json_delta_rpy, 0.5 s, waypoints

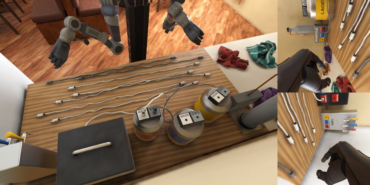R 270 -579 163, -3 -74 -67, 100 -6 2, 12, tips 15 28 124, 15 66 125, 6 43 74, -10 40 66, -22 39 59. L 318 272 161, 5 74 -67, -100 5 -2, 12, tips 14 -28 124, 16 -66 126, 6 -43 74, -10 -40 66, -21 -39 59. Base. Camera 909 -293 736, -50 15 -85, 28 96 0

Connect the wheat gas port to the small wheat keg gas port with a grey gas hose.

{"right": {"position": {"x": -0.7, "y": 0.8, "z": 0.3}, "rotation": {"roll": -0.2, "pitch": 0.0, "yaw": 0.5}, "thumb": {"thumb_x": 0.2, "thumb_y": 0.2, "thumb_z": 0.0}, "index": {"index_x": -0.1, "index_y": -0.6, "index_z": 0.4}, "middle": {"middle_x": -0.2, "middle_y": -0.1, "middle_z": 0.0}, "ring": {"ring_x": 0.4, "ring_y": 0.1, "ring_z": -0.5}, "little": {"little_x": 0.2, "little_y": 0.3, "little_z": -0.3}}, "left": {"position": {"x": -0.3, "y": 0.8, "z": -0.2}, "thumb": {"thumb_x": 0.1, "thumb_y": 0.1, "thumb_z": 0.0}, "index": {"index_x": -0.1, "index_y": 0.8, "index_z": -0.6}, "middle": {"middle_x": -0.1, "middle_y": 0.1, "middle_z": 0.0}, "ring": {"ring_x": -0.1, "ring_y": -0.6, "ring_z": -0.8}, "little": {"little_x": -0.4, "little_y": -0.1, "little_z": -0.6}}, "base": {"forward": -0.1, "left": 75.7, "turn_left": 0.1}}
